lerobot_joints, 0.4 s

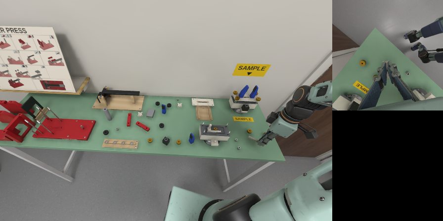R joints 51 29 31 117 -24 39 -75, 414 -183 64, 0 0 -100, -94 34 0, 7. Torso joints 371. Base. Camera -6 157 653, 61 18 -77, 29 -96 0
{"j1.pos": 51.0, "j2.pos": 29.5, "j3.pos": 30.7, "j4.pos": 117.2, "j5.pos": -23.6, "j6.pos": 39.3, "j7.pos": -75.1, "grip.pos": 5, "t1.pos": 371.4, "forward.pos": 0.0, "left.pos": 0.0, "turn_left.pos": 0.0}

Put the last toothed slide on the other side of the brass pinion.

{"j1.pos": 55.1, "j2.pos": 18.9, "j3.pos": 37.9, "j4.pos": 115.7, "j5.pos": -15.0, "j6.pos": 50.2, "j7.pos": -83.6, "grip.pos": 0, "t1.pos": 371.4, "forward.pos": 0.0, "left.pos": 0.0, "turn_left.pos": 0.0}
